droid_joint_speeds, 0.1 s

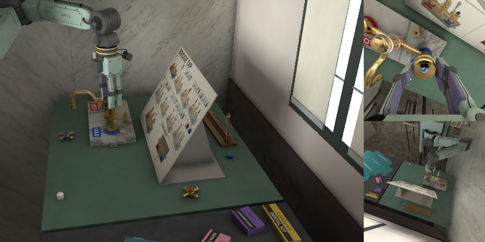R joints -81 105 79 127 -108 -90 106, 583 96 901, 0 0 -100, 45 -89 0, 47. Torso joints 619. Base. Camera 503 -1125 1456, 22 86 -46, 97 -24 2

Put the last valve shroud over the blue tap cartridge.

[0.01, -0.09, 0.13, 0.05, 0.15, 0.06, -0.03, 0.67, 0.000, 0.000, 0.000, 0.00]
